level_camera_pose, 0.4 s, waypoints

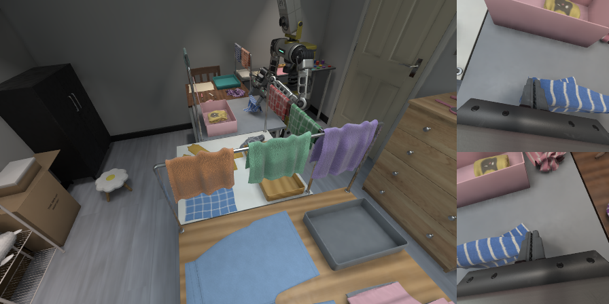R 147 677 1617, -58 81 -13, -21 0 98, 2. L 189 682 1417, -57 81 -11, -20 -1 98, 2. Base. Camera 1583, -4 64 77, 100 6 0
R537669654442581487479500598002 L547671604443581489480499598002 B500500500

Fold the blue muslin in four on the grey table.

R540668655440579488480500598002 L550670605440579488480500598003
